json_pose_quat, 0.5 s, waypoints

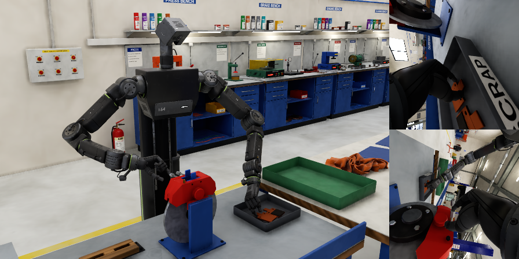R 467 -194 1010, 76 46 -45, -41 89 22, 18, tips 12 18 104, 13 60 105, 6 36 62, -8 34 55, -18 33 50. L 522 207 784, 50 23 -84, -41 91 0, 15, tips 13 -19 105, 13 -57 106, 6 -38 54, -9 -35 47, -19 -35 43. Base. Camera 1657 -660 1526, -87 43 -25, 45 89 -2
{"right": {"position": [0.467, -0.194, 1.010], "rotation": [0.482, -0.126, 0.843, 0.201], "gripper": 0.018, "thumb": [0.012, 0.018, 0.104], "index": [0.013, 0.060, 0.105], "middle": [0.006, 0.036, 0.062], "ring": [-0.008, 0.034, 0.055], "little": [-0.018, 0.033, 0.050]}, "left": {"position": [0.522, 0.207, 0.784], "rotation": [0.277, -0.203, 0.937, 0.061], "gripper": 0.015, "thumb": [0.013, -0.019, 0.105], "index": [0.013, -0.057, 0.106], "middle": [0.006, -0.038, 0.054], "ring": [-0.009, -0.035, 0.047], "little": [-0.019, -0.035, 0.043]}, "base": [0.000, 0.000, 0.000]}

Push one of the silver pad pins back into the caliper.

{"right": {"position": [0.489, -0.191, 1.018], "rotation": [0.482, -0.125, 0.843, 0.201], "thumb": [0.012, 0.017, 0.104], "index": [0.013, 0.059, 0.105]}, "left": {"position": [0.502, 0.170, 0.880], "rotation": [0.309, -0.180, 0.933, 0.035], "gripper": 0.017, "index": [0.013, -0.060, 0.105], "middle": [0.005, -0.037, 0.061], "ring": [-0.009, -0.034, 0.054], "little": [-0.018, -0.033, 0.049]}}
